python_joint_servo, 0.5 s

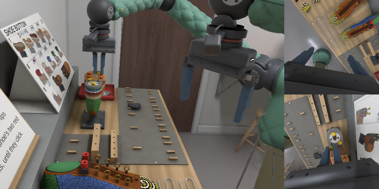R joints -10 118 11 102 -63 83 -33, 651 -615 222, 0 0 -100, 75 -66 0, 13. L joints 115 14 -91 82 -67 98 -110, 769 -116 317, 0 0 -100, 0 -100 0, 110. Torso joints 529. Camera 1215 81 524, -70 -59 -40, -67 73 10
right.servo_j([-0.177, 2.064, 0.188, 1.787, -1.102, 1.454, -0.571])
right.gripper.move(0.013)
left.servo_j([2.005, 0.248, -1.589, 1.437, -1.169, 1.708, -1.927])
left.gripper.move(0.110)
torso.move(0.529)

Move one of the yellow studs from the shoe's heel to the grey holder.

right.servo_j([-0.205, 2.124, 0.238, 1.840, -1.051, 1.429, -0.495])
right.gripper.move(0.000)
left.servo_j([2.004, 0.247, -1.589, 1.435, -1.169, 1.708, -1.929])
